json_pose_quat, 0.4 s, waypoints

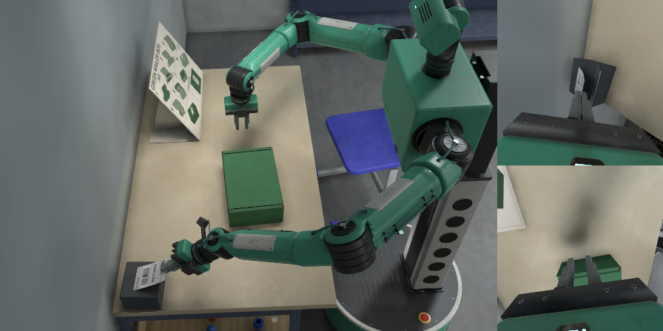R 606 -201 138, 1 0 -100, -100 -7 -1, 22. L 836 368 131, 81 -4 -58, -58 3 -81, 0. Base. Camera 593 1193 1441, 0 -68 -74, -100 3 -3
{"right": {"position": [0.606, -0.201, 0.138], "rotation": [0.003, -0.730, 0.684, 0.000], "gripper": 0.022}, "left": {"position": [0.836, 0.368, 0.131], "rotation": [0.316, -0.612, 0.646, -0.329], "gripper": 0.000}, "base": [0.000, 0.000, 0.000]}

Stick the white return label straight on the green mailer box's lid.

{"right": {"position": [0.607, -0.202, 0.138], "rotation": [0.003, -0.732, 0.681, 0.002]}, "left": {"position": [0.795, 0.359, 0.171], "rotation": [0.317, -0.618, 0.640, -0.328]}}
